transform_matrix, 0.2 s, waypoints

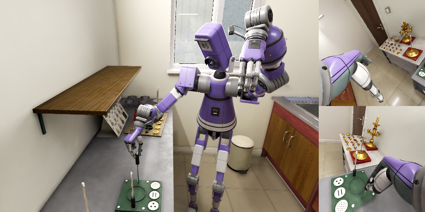R 564 -306 196, 15 25 -96, 90 -44 2, 6, tips 16 30 124, 16 59 125, 7 45 63, -10 43 56. L 586 122 620, 0 0 -100, -100 0 0, 96, tips 15 12 123, 21 -106 124, 4 -106 125, -13 -107 122. Base. Camera 1240 104 783, -85 -36 -38, -39 92 0
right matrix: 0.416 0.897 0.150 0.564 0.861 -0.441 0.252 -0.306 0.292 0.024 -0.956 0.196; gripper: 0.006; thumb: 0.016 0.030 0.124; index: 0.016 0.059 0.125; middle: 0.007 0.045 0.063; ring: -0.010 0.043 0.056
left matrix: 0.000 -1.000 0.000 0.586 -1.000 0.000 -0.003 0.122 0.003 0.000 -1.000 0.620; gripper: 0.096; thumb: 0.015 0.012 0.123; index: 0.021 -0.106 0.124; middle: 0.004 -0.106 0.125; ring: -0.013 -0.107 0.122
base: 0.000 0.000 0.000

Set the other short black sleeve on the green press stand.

right matrix: 0.445 0.871 0.207 0.564 0.810 -0.490 0.323 -0.306 0.382 0.024 -0.924 0.170; gripper: 0.000; thumb: 0.017 0.047 0.119; index: 0.019 0.043 0.119
left matrix: 0.001 -1.000 0.000 0.586 -1.000 -0.001 -0.002 0.122 0.002 0.000 -1.000 0.620
